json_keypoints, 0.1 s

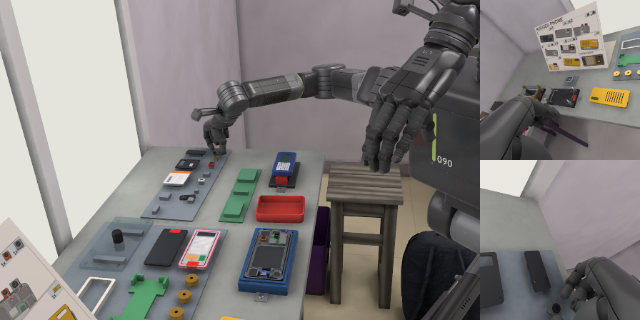R 270 -677 8, 0 0 -100, -4 -100 0, 12, tips 17 28 106, 18 66 108, 6 44 74, -10 41 66, -22 39 60. L 396 95 344, 0 0 -100, -100 0 0, 96, tips 15 12 123, 21 -106 124, 4 -106 125, -13 -107 122, -28 -104 102. Base. Camera 915 527 660, -46 -77 -45, -84 54 -7
{"right": {"points": [270.4, -677.2, 128.4, 270.5, -661.4, 8.4, 269.1, -692.9, 8.4], "thumb": [17.2, 28.1, 106.1], "index": [17.6, 65.6, 107.6], "middle": [6.2, 43.7, 74.0], "ring": [-9.7, 40.6, 66.2], "little": [-21.6, 38.7, 59.7]}, "left": {"points": [396.1, 95.0, 463.6, 338.0, 95.2, 343.6, 454.0, 95.2, 343.5], "thumb": [15.1, 12.0, 123.1], "index": [21.1, -105.7, 124.2], "middle": [4.0, -106.2, 125.3], "ring": [-12.5, -106.9, 121.5], "little": [-28.1, -104.4, 102.2]}, "base": [0.0, 0.0, 0.000]}

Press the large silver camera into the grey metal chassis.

{"right": {"points": [271.0, -676.8, 123.9, 271.2, -660.9, 3.9, 269.8, -692.7, 3.9], "thumb": [16.9, 27.8, 105.9], "index": [17.3, 65.4, 107.4], "middle": [6.2, 43.9, 74.0], "little": [-21.4, 38.7, 59.7]}, "left": {"points": [396.2, 95.1, 463.5, 338.2, 95.2, 343.5, 454.2, 95.3, 343.5]}, "base": [0.1, 0.1, 0.001]}
